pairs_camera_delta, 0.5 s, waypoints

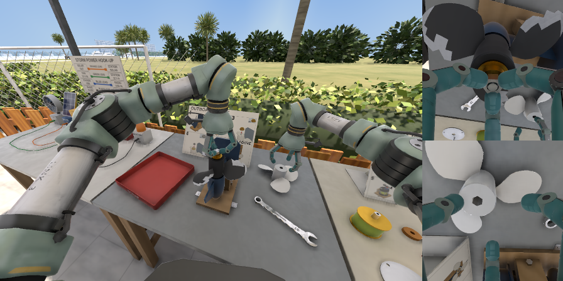R 326 98 625, -1 86 51, -73 35 -58, 70, tips 0 -43 145, 37 22 145, -38 22 145. L 19 41 477, 0 86 52, -39 -47 79, 14, tips 0 15 132, 13 -7 132, -13 -7 132. Base. Camera 535, 0 -85 -52

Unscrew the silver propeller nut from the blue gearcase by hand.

R: position x=+7 y=-5 z=+7 rotation rx=+0.4 ry=+0.2 rz=-0.3 grip=-1 thumb thumb_x=+0 thumb_y=+0 thumb_z=+0 index index_x=-1 index_y=+0 index_z=+1 middle middle_x=+0 middle_y=+0 middle_z=+0 | L: position x=+0 y=+0 z=-1 rotation rx=-0.1 ry=-60.2 rz=-36.4 grip=-14 thumb thumb_x=+0 thumb_y=-5 thumb_z=-3 index index_x=-9 index_y=+5 index_z=-6 middle middle_x=+9 middle_y=+5 middle_z=-6 | base forward=+0 left=+0 turn_left=+0.0
